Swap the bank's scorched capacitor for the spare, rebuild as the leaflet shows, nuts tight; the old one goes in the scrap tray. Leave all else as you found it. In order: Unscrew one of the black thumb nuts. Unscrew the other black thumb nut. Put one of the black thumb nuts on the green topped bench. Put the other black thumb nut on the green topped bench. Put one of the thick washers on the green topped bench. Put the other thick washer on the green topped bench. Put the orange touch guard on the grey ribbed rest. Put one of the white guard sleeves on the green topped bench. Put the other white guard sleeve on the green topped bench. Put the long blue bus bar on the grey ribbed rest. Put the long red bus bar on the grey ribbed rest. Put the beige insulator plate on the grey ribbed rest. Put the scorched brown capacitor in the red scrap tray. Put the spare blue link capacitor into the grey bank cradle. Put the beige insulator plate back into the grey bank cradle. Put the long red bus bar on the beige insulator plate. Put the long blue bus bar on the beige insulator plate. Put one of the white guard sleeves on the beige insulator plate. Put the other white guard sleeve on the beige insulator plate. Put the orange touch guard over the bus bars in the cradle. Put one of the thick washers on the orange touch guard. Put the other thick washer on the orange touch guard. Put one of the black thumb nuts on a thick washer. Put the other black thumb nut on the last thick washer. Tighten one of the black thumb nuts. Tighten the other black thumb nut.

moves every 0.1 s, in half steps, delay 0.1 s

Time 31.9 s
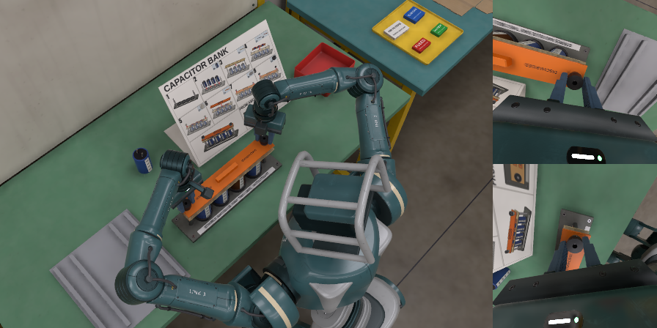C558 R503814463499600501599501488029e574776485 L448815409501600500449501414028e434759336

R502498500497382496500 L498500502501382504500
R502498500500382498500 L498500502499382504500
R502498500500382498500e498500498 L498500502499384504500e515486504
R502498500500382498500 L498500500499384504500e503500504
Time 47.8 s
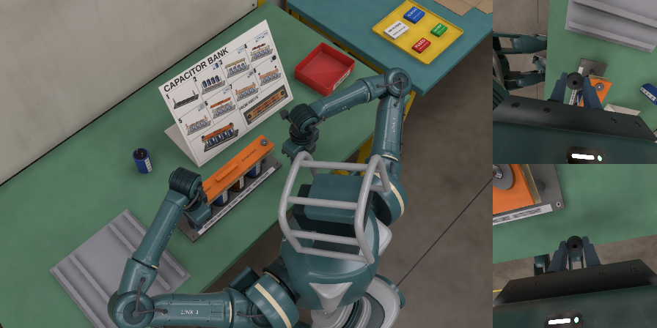C558 R529829452500600500571500570029e596781485 L456807390500600500447500585028e426774325

R500544500e497526509 L507526481498612498500e489530492
R500544500 L509550480498612498500e486538488
R500542500 L509574480498612498500e483550482
R500536500 L507592481500608498500e487554480
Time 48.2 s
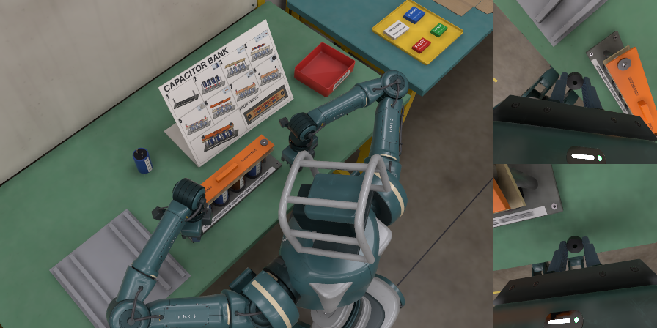C558 R529839452500600500571500570029e596786487 L458818386500600500530500596028e423782322

R500530500 L506598483500586498500
R500522500 L504596487500560500500
R500516500 L503588493500532500500
R500512500 L502576498500512500500
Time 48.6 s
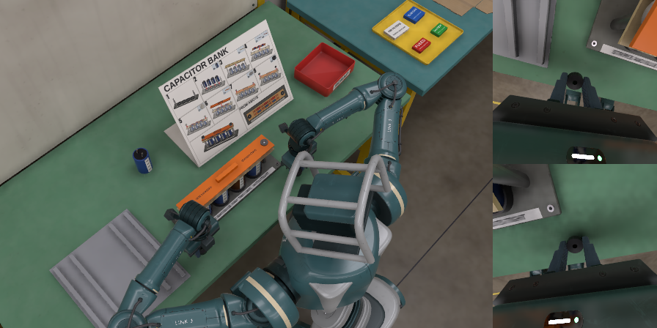C558 R529845452500600500571500570029e595789488 L459839383500600500570500571028e422793319

R500508500 L500552500
R500506500 L500530500
R500506500 L500512500
hold
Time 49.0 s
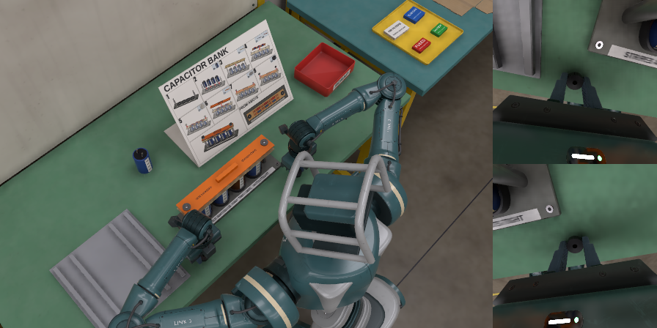C558 R529846452500600500571500570029e595789488 L459846383500600500571500570028e421797319

hold
R500500500500500500500 L500500500
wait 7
R500500500500500500511 L500500500500500500512
hold
